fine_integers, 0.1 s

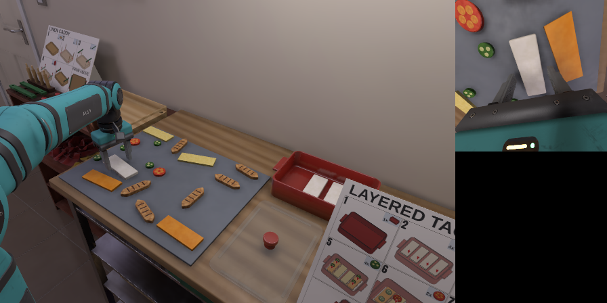R 369 461 39, 0 0 -100, -97 -24 0, 64. Camera 208 -360 620, 48 67 -57, 82 -56 3
36935,46138,3904,-24725,19361,-41,6420

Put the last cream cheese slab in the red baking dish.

36958,46110,2164,-24699,19372,-42,6420
